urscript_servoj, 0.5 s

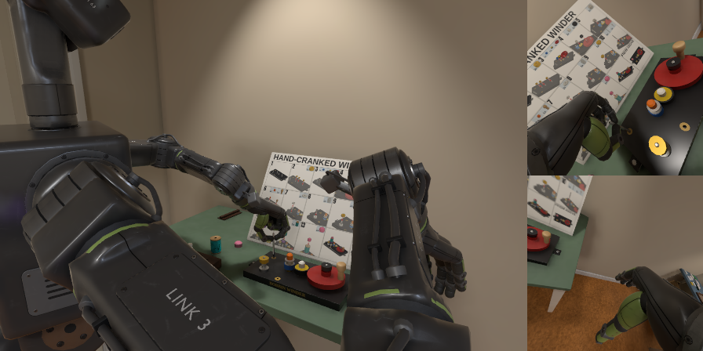R joints 40 76 -29 125 64 -79 42, 433 -332 967, -1 0 -100, 100 1 -1, 96, tips 15 -12 123, 21 106 124, 4 106 125, -13 107 122, -28 104 102. L joints 79 42 -95 118 36 -73 80, 489 111 867, 9 1 -100, -99 10 -8, 0, tips 18 -37 106, 20 -52 108, 7 -45 63, -10 -43 56, -22 -42 51. Torso joints 379. Base. Camera 17 -589 1264, 52 82 -24, 85 -53 -1
servoj([0.7034, 1.3232, -0.5001, 2.1865, 1.1148, -1.3745, 0.7278]) # right
rq_move(0) # right
set_thumb([0.015, -0.012, 0.123]) # right
set_index([0.021, 0.106, 0.124]) # right
set_middle([0.004, 0.106, 0.125]) # right
set_ring([-0.013, 0.107, 0.122]) # right
set_little([-0.028, 0.104, 0.102]) # right
servoj([1.3875, 0.7280, -1.6504, 2.0590, 0.6275, -1.2823, 1.3945]) # left
rq_move(255) # left
set_thumb([0.018, -0.037, 0.106]) # left
set_index([0.020, -0.052, 0.108]) # left
set_middle([0.007, -0.045, 0.063]) # left
set_ring([-0.010, -0.043, 0.056]) # left
set_little([-0.022, -0.042, 0.051]) # left
set_torso([0.379])
set_base([0.000, 0.000, 0.0000])

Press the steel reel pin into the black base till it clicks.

servoj([1.3747, 0.7300, -1.6547, 2.0504, 0.6127, -1.2702, 1.3939]) # left
set_thumb([0.019, -0.043, 0.104]) # left
set_index([0.020, -0.047, 0.105]) # left
set_little([-0.022, -0.042, 0.050]) # left
set_base([0.000, 0.000, -0.0001])
